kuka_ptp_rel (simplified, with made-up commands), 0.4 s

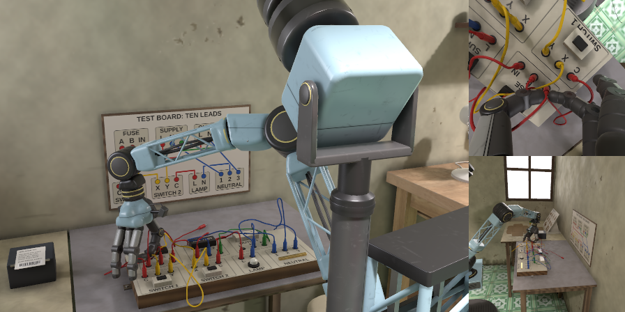R joints 14 35 54 89 -27 81 -75, 662 233 888, -15 -9 -98, -48 88 -1, 4, tips 0 -15 159, 30 95 176, 0 12 161, -30 94 177. Torso joints 239. Camera -469 645 1519, 82 -51 -27, -53 -85 0

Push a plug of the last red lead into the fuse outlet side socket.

PTP_REL {A1 0.16, A2 -0.36, A3 0.12, A4 -0.05, A5 0.23, A6 0.25, A7 -0.15}
GRIP(0.0)
